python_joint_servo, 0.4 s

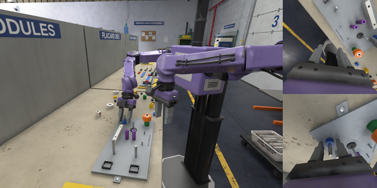R joints 88 15 74 91 -83 -69 51, 499 58 892, 20 22 -95, -75 66 0, 41. L joints 147 72 33 132 72 95 38, 381 280 1013, 1 0 -100, 28 -96 0, 50. Torso joints 787. Base. Camera 624 744 1307, -29 -89 -35, -95 30 2
right.servo_j([1.543, 0.263, 1.291, 1.597, -1.444, -1.201, 0.886])
right.gripper.move(0.041)
left.servo_j([2.574, 1.251, 0.575, 2.301, 1.261, 1.650, 0.670])
left.gripper.move(0.050)
torso.move(0.787)
base.move(0.000, 0.000, 0.000)

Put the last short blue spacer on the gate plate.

right.servo_j([1.622, 0.305, 1.344, 1.656, -1.340, -1.287, 0.901])
left.servo_j([2.461, 1.131, 0.670, 2.335, 1.349, 1.554, 0.828])
torso.move(0.786)
